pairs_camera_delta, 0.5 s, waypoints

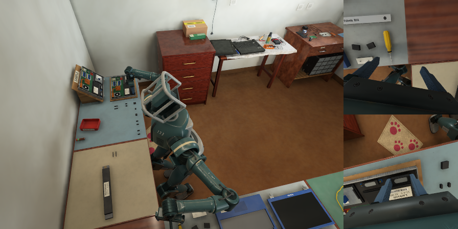R -359 -229 1780, 1 66 75, 21 73 -65, 49. L -8 534 978, 1 66 75, -99 -8 8, 110. Base. Camera 1228, 0 -66 -75

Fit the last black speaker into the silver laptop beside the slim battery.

R: position x=-2 y=+4 z=+3 rotation rx=+0.2 ry=-0.1 rz=-0.1 grip=-3 | L: position x=+0 y=+0 z=+0 rotation rx=+0.0 ry=+0.5 rz=+0.1 | base forward=+0 left=+0 turn_left=+0.0
